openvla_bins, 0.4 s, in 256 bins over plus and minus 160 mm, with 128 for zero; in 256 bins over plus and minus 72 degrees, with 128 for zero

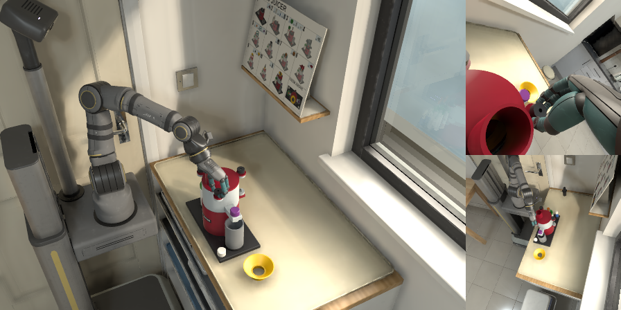R -45 109 1375, 1 78 63, 73 42 -53, 19, tips 10 24 104, 18 55 105, 4 55 105. Base. Camera 1177, 0 -78 -62

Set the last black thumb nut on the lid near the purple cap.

128 129 127 128 195 181 12 128 128 128 128 128 128 128 128 128 128 128 128
